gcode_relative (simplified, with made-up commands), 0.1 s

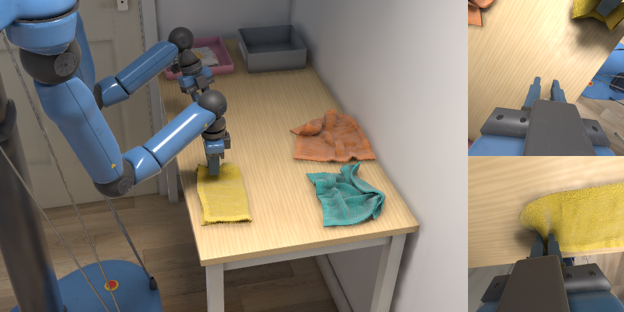R 428 15 43, 0 9 -100, -4 -99 -9, 12. L 447 232 102, 26 -25 -93, -92 -36 -15, 24. Base. Camera 210 -1325 1093, 16 79 -60, 98 -20 0

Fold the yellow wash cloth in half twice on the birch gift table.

T1 G91 G1 X-0.7 Y-5.6 Z6.9 A1.4 B-0.1 C0.0 S9.4
